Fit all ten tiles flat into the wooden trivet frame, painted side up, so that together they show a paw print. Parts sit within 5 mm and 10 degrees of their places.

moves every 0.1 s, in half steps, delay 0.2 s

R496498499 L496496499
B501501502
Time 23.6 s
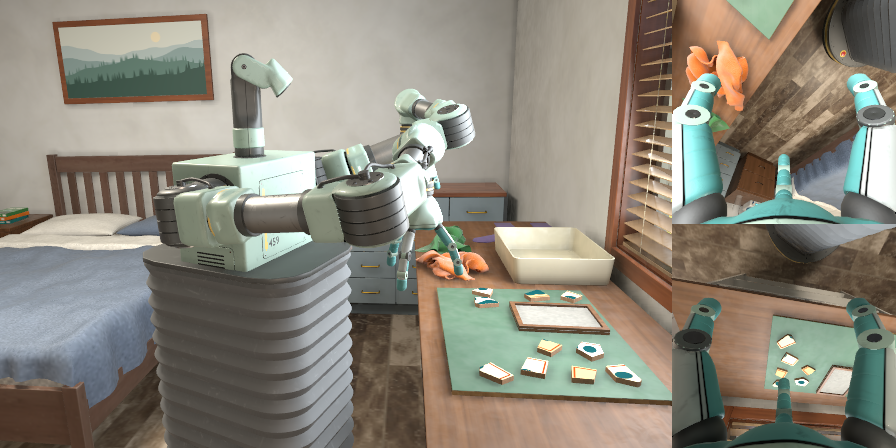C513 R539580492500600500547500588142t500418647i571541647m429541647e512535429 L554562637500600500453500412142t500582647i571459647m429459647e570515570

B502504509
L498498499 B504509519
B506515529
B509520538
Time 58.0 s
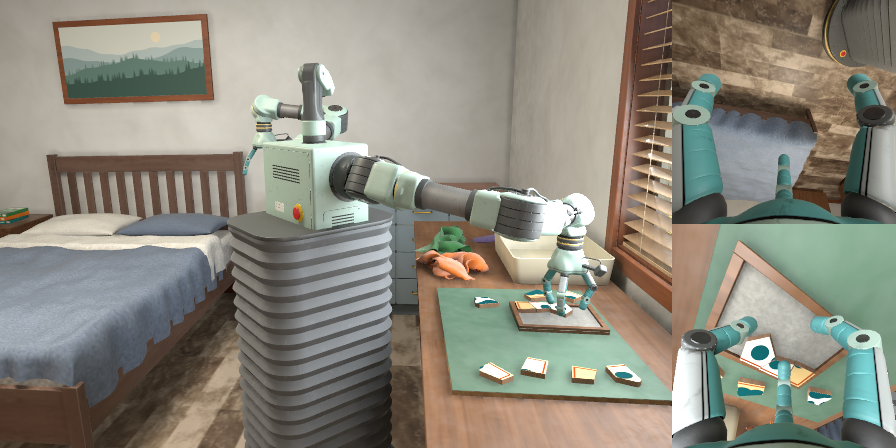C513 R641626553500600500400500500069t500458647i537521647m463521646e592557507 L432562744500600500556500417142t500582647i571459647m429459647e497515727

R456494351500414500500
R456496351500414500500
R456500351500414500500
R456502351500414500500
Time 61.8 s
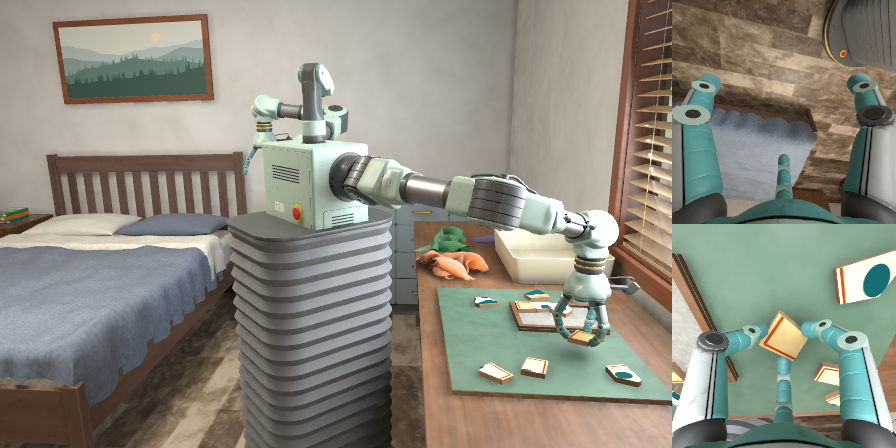C513 R636628521499600501428500431045t500471646i527515647m473516646e575546488 L432562744500600500556500417142t500582647i571459647m429459647e498515727

R561490647501570498500i491495497m507498498e587540600
R561494647501570498500
R560498645501568498500
R559500640500568500500
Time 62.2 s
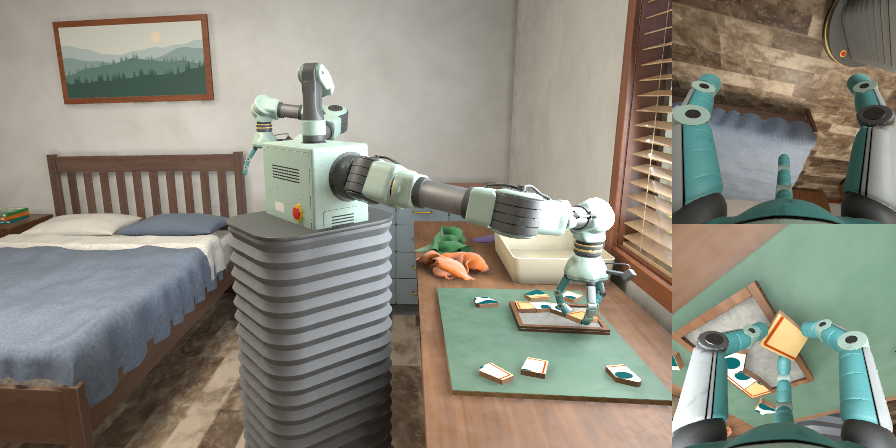C513 R647626545500600500406500465045t500471646i527515647m473516646e588554502 L432562744500600500556500417142t500582647i571459647m429459647e498515727

R550504621500558500500
R537508591500544500500
R520510555499526498500
hold
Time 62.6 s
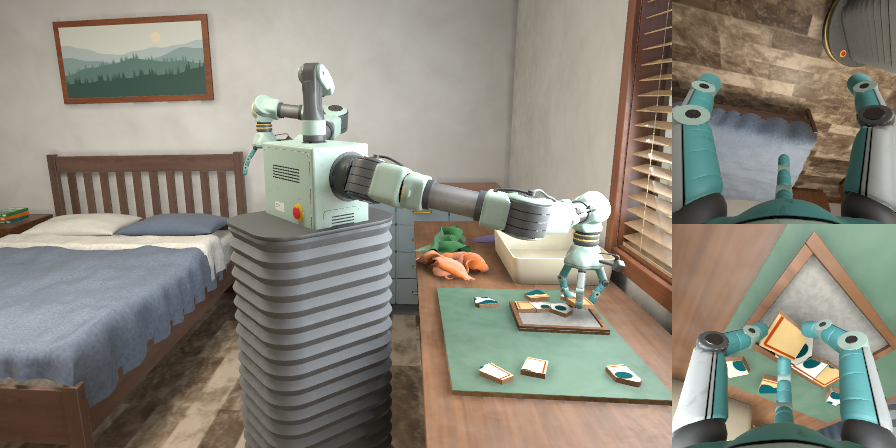C513 R656627568499600501400499501045t500471646i527515647m473516646e600560521 L432562745500600500556500417142t500582647i571459647m429459647e498515727

R502502507501504498500
hold
hold
hold
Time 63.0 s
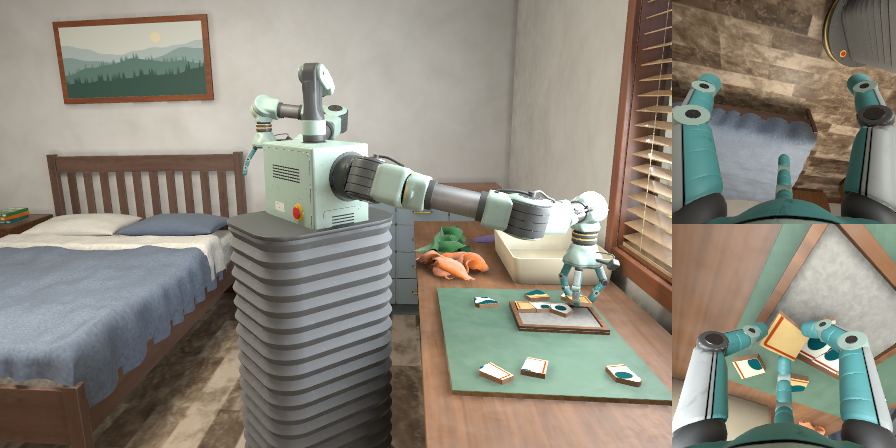C513 R658629572500600500400500510045t500471646i527515647m473516646e603562528 L432562744500600500556500417142t500582647i571459647m429459647e497515727

R499502498498502499500
R501508498496504499500
R499514496
R499518498498504499500
R499514498
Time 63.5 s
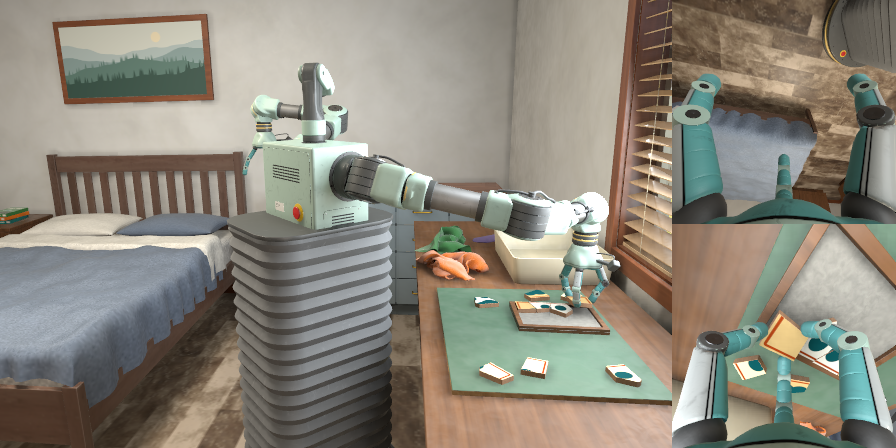C513 R658629572500600500401501511045t500471646i527515647m473516646e603563529 L432562745500600500556500417142t500582647i571459647m429459647e497515727

R498508499
hold
R498498501
hold
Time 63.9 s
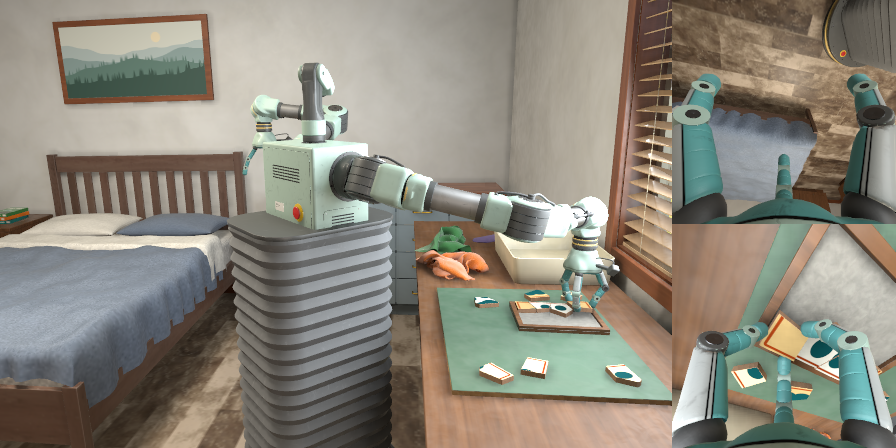C513 R659632572500600499401501512045t500471646i527515647m473516646e603564529 L432562744500600500556500417142t500582647i571459647m429459647e497515727

Ri491496497
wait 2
Rt500503499i495498498m503499499
R498494499t500499500i500499500m501500500
Rt500498500i501500500m499501500
Rt500497500i502501500m498501500
R499490498t500496500i503502500m497502500
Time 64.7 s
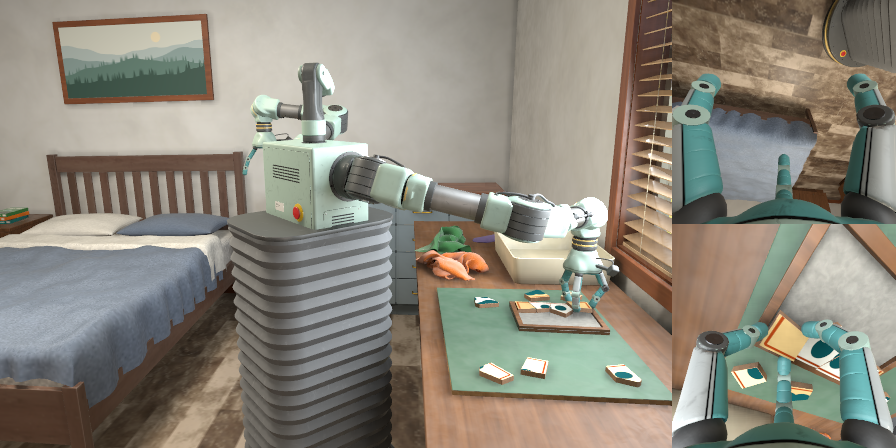C513 R659633572501600499401501512046t500471646i527516647m472516646e603564529 L432562744500600500556500417142t500582647i571459647m429459647e497515727

R497486497500498500500t500491500i507504500m493504500
R483478485500486500500t500491500i507504500
R463474467500470500500
R429472435499444502500
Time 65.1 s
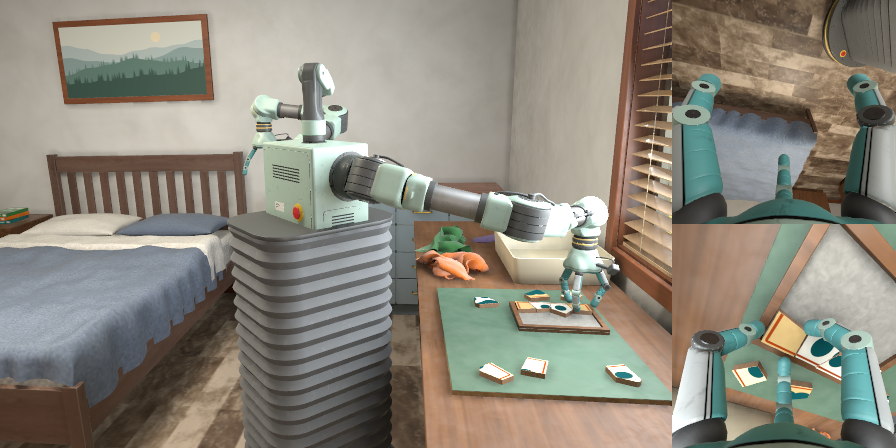C513 R659631572501600499401501512055t500465646i531518647m469518646e603564529 L432562745500600500556500417142t500582647i571459647m429459647e497515727

R399476406499418502500
R377480388501400502500
R369484379501394502500m500500501
R367486381501392502500
